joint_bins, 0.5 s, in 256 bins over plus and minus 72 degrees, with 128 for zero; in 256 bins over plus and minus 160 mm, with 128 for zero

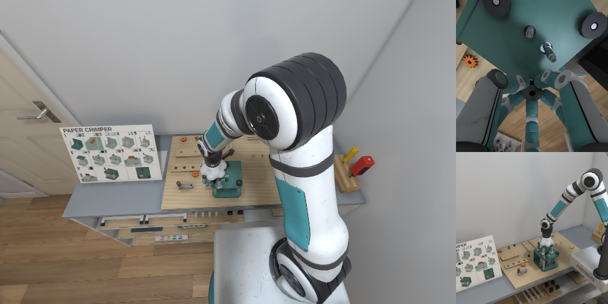R joints -32 23 127 1 30 -135, 409 223 163, 0 0 -100, -97 23 0, 22, tips 0 -19 146, 18 -6 146, 11 16 146, -11 15 145, -18 -6 146. Torso joints 768. Base. Camera 15 185 905, 59 -3 -81, -5 -100 0

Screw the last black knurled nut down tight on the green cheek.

127 129 128 127 127 129 11 128 128 128 128 128 128 128 128 128 128 128 128 128 128 128 128 128 128 128
